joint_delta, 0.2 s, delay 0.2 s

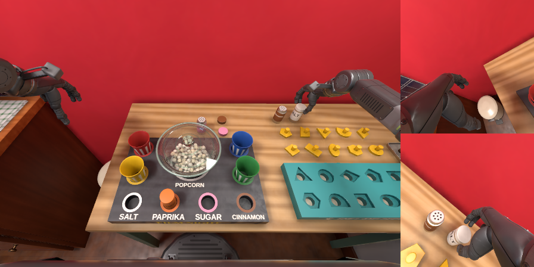R joints 70 52 -73 58 80 -47 -1, 619 -443 967, 0 0 -100, 100 9 0, 52, tips 15 13 124, 24 80 126, 6 80 126, -10 41 63, -22 39 58. L joints 32 58 -6 114 51 -96 30, 451 399 1109, 0 0 -100, -99 -17 0, 86, tips 15 3 125, 24 -98 125, 6 -97 125, -10 -40 66, -21 -39 59. Torso joints 386. Base. Head 0 52. Camera 68 0 1472, 62 0 -79, 0 -100 0

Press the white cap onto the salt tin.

R515514505524493477513501t500500500i500500500m500500500r500499502l501500501 L500500500500500500500499t500500500i500500500m500500500r500500500l500500500 E500500
